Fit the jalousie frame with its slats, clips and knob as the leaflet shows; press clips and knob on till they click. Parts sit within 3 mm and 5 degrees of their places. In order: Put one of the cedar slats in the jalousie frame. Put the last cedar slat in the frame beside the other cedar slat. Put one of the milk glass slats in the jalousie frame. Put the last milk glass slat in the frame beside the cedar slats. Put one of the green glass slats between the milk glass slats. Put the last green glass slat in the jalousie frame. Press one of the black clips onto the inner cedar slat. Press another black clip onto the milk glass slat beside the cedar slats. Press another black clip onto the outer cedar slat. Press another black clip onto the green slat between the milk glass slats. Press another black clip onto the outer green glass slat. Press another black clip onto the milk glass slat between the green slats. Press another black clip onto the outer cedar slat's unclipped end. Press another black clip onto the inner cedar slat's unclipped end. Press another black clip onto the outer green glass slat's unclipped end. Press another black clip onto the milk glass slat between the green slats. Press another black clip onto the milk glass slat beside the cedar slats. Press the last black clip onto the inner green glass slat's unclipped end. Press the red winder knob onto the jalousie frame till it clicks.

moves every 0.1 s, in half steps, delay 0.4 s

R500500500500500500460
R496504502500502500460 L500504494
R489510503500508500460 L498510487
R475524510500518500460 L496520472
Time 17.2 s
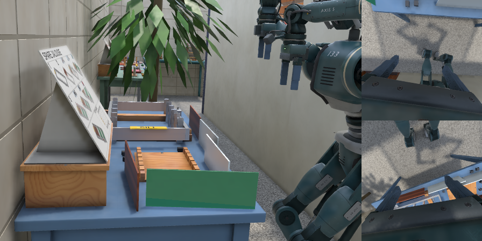C513 R582514605499600500499500400110e600474677 L587533530499600501501499600110e639474474

R460538515500526500460 L495530455
R444554520500538500460 L493544437499500499500
R430568526500548500464 L491554421
R419576529500556500500 L491554421
R414580532500558500500e483530504 L493546431
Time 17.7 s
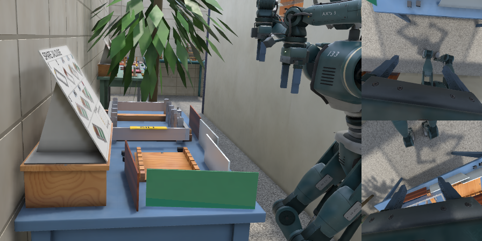C513 R577519607499600500487500401070e599476678 L586537524499600501501499600110e640479471

R412582534500560500500 L495534449
R412584534500560500500 L497522468
R411586532500560500500 L498512485497500500500
R411584532501560501500
R414582532500560503500
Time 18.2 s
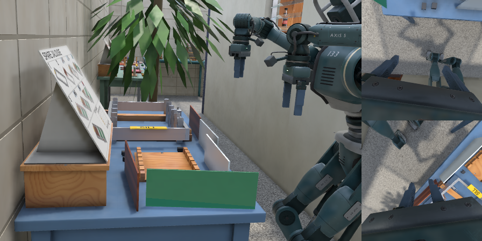C513 R556539615500600500441500420034e595485679 L584550506500600501501499600110e646496462

R416578529499558501500 L500500500
R425568526499550501500
R437558521501540501500
R457542515501530501500
R473524508499520501500
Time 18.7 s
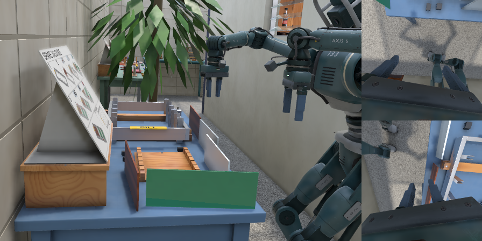C513 R533562624501600500407501463034e587498674 L584551504500600500501500600110e646498462

R485512505499510501500
hold
hold
hold
R499500501
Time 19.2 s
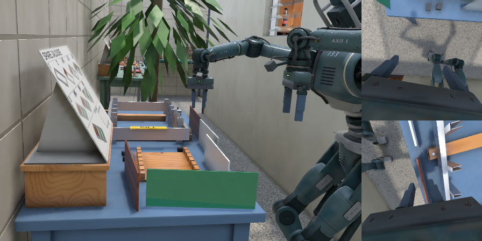C513 R523571628501600500401500487034e584505669 L584551504500600500501500600110e646498462

R499502510
R497508524
R495514547e508498524
R494520565e510502534
R494524575501498501500
R494530575
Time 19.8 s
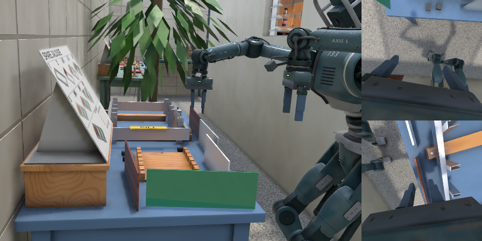C513 R522572629500600500401500487034e584506670 L584551504500600500501500600110e646498462

R495540553
R498546523
R499540504
R499528501500500500466
R500514500
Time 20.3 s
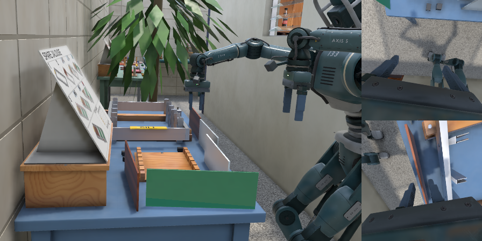C513 R520578645500600500401500486034e586507678 L584551504500600500501500600110e646498462

hold
hold
hold
hold
hold
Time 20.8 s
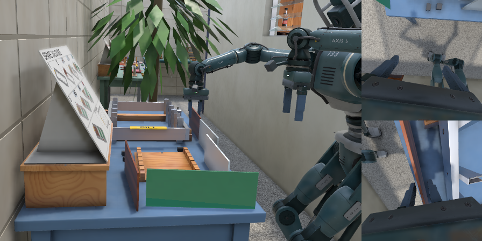C513 R520586648500600500401500486021e586512678 L584551504500600500501500600110e646498462

hold
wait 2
R500486500
R500470500
R499446499
R500428500
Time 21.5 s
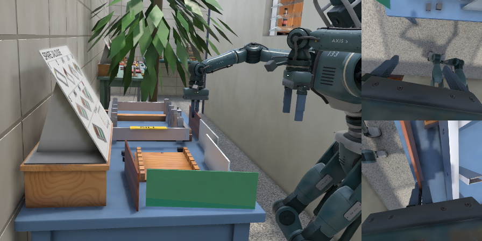C513 R520586648500600500401500486004e586512678 L584551504500600500501500600110e646498462

R501414501
R507412498
R525416496
R547426496
R566442496e537452542
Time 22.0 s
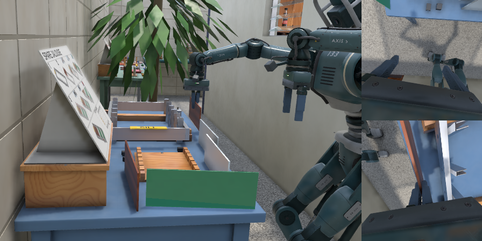C513 R520574648500600500401500486004e587507679 L584551504500600500501500600110e646498462

R575460492
R562476494
R539486495
R518496498
hold
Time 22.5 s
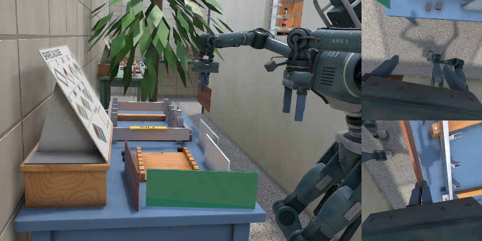C513 R533554647499600500401499486004e596493689 L584551504500600500501500600110e646498462

hold
hold
B502501502
B509504506
B519509513
R496500499 L497502497 B529513520
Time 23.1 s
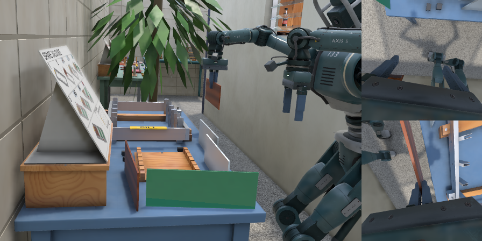C513 R539552646500600500401500486004e598492692 L584551504500600500501500600110e646498462

B538518527
B546521532
B552525537
B556527540
B559529543
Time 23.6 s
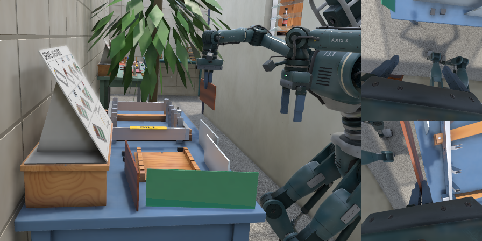C513 R527552636500600500402500482004e581492682 L579551496500600500496500600110e643498455

B560529543
B560529543
B558528542
B555527540
B550524536
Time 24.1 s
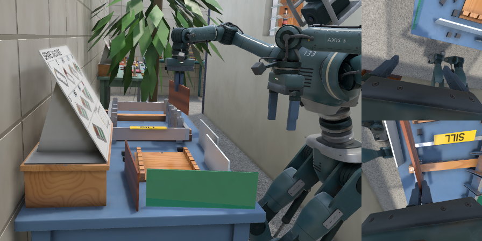C513 R493552600500600500405500468004e539492652 L565551469500600500482500598110e634498437

B543520530
B535516525
B526512519
B516508512
B507503505
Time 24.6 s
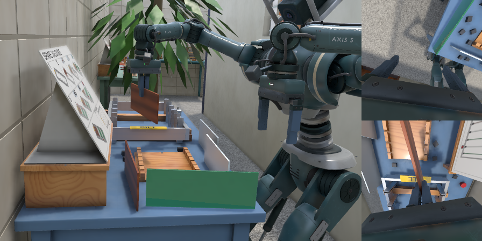C513 R465552559500600500411500454004e504492619 L555551440500600500468500595110e628498419

hold
hold
R500500500
hold
hold
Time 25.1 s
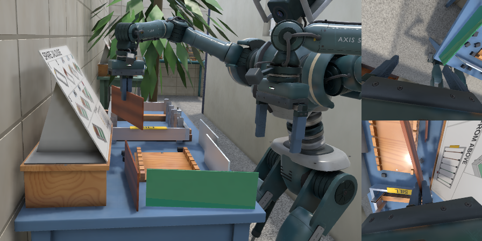C513 R457552544500600500413500450004e495492609 L553551430500600500463500593110e627498414

hold
R502498510500508500500
R503498524500518500500
R505498542500532500500
R508496556500544500500
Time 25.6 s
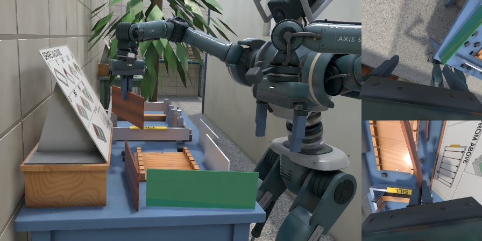C513 R457552545500600500413500450004e495492609 L553551430500600500463500593110e627498414

R510496563500550500500
R510496566501550499500
R510496566501550499500
R509496565500550500500
R509496565500552500500e529500551
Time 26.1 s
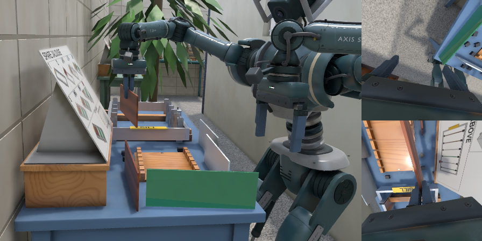C513 R458551553499600500404499470004e497491617 L553551430500600500463500593110e627498414

R509496565501552499500e531500550
R509494565501550499500e531506550
R509496568500550500500e530510547
R510496566500550500500e532520548
R509496565500550500500e529532548
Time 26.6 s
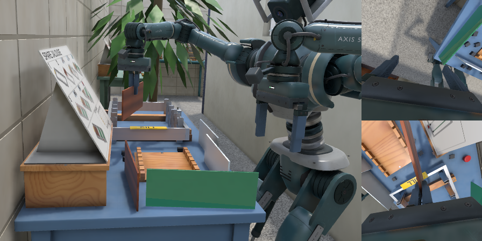C513 R461550572499600500403500522004e506492634 L553551430500600500463500593110e627498414

R509496565501552499500e529530543
R507496566501552499500
R509494565500550500500
R509496565500550500500
R510498566501550499500
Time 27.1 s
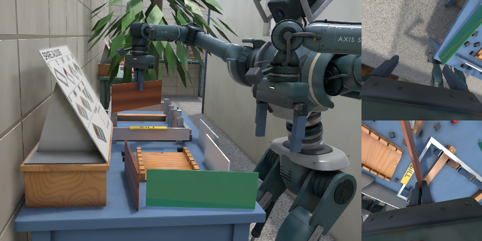C513 R463549588499600499420500561004e513497645 L553551430500600500463500593110e627498414

R509500565501550499500
R507518558500544500500
R505536548501536501500
R504542528501522499500
R502534510
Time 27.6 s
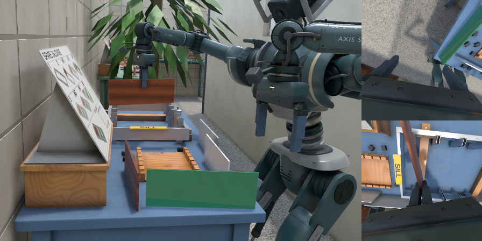C513 R465549606500600499458501591004e521504655 L553551430500600500463500593110e627498414

R501520501500502500500
hold
hold
R499498499
R499500499
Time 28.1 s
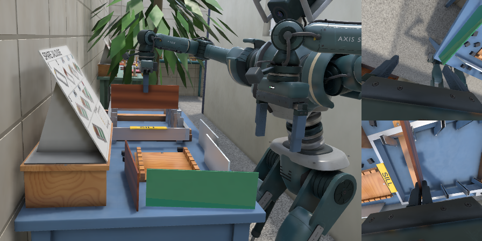C513 R467557616500600500483500599004e527511660 L553551430500600500463500593110e627498414

R504504498501500501500
R510510498
R507514498500500503500
R503516500
R501516501
